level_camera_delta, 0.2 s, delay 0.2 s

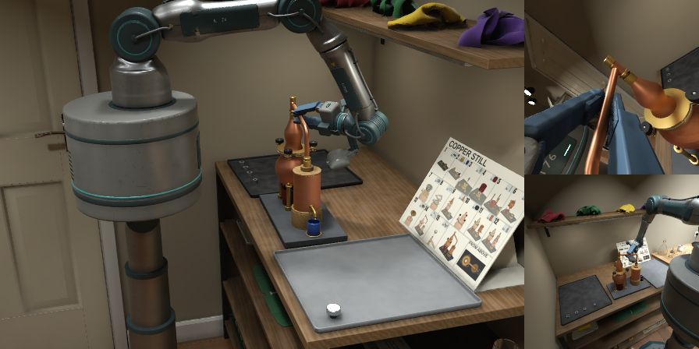R 101 495 1753, -76 6 65, 29 92 26, 13. Base. Camera 825, -1 36 93, 100 2 0

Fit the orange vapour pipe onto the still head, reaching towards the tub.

R499510501501500500494 B500500500
